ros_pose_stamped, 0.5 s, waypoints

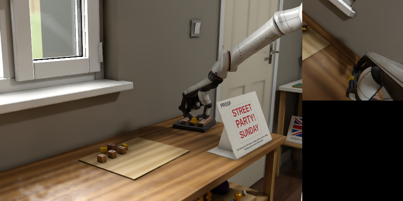R 639 -258 812, -2 2 -100, 98 -17 -3, 7, tips 25 46 155, 26 85 157, 9 64 89, -14 62 80, -32 60 73. Base. Camera 179 1162 1218, 42 -88 -21, -90 -43 1
pose: {position: {x: 0.6389, y: -0.2582, z: 0.8118}, orientation: {x: -0.766, y: -0.643, z: 0.002, w: 0.016}}
gripper: {position: 0.0070}
thumb: {thumb_x: 0.0246, thumb_y: 0.0460, thumb_z: 0.1550}
index: {index_x: 0.0258, index_y: 0.0848, index_z: 0.1573}
middle: {middle_x: 0.0090, middle_y: 0.0637, middle_z: 0.0895}
ring: {ring_x: -0.0144, ring_y: 0.0616, ring_z: 0.0798}
little: {little_x: -0.0317, little_y: 0.0598, little_z: 0.0726}
base: {forward: 0.0000, left: 0.0000, turn_left: 0.000}

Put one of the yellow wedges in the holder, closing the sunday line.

pose: {position: {x: 0.6324, y: -0.3111, z: 0.7999}, orientation: {x: -0.718, y: -0.695, z: 0.002, w: 0.018}}
gripper: {position: 0.0000}
thumb: {thumb_x: 0.0265, thumb_y: 0.0589, thumb_z: 0.1491}
index: {index_x: 0.0277, index_y: 0.0728, index_z: 0.1513}
middle: {middle_x: 0.0089, middle_y: 0.0639, middle_z: 0.0900}
ring: {ring_x: -0.0145, ring_y: 0.0618, ring_z: 0.0793}
little: {little_x: -0.0307, little_y: 0.0589, little_z: 0.0737}
base: {forward: 0.0000, left: -0.0001, turn_left: 0.000}
